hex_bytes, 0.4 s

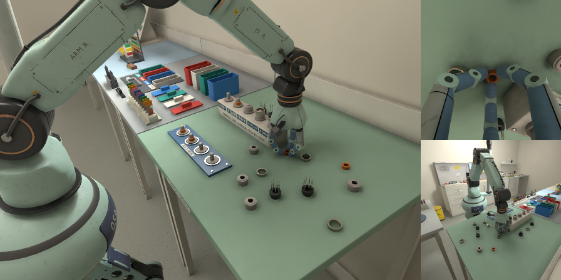R 165 483 657, 1 100 1, -47 0 88, 16, tips 0 -14 147, 16 9 146, -14 8 147. Base. Camera 497, -6 54 84, 99 11 0

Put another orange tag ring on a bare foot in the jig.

8137FB7BA7FD80C81CFFF80082B7E07917BF7C987E7B37C0800800800
